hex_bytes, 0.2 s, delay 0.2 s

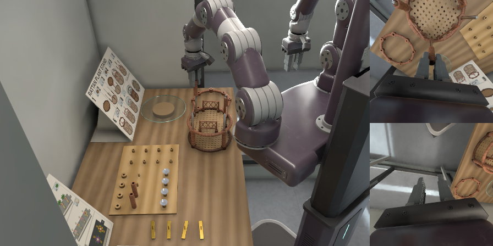R 396 702 1185, 0 100 0, -95 0 -30, 31. L 3 759 1193, 0 100 0, -82 0 -57, 16. Base. Camera 1010, -3 63 77, 100 5 0

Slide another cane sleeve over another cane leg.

800800800800800800AB18017FF82C800800800FFB800800800
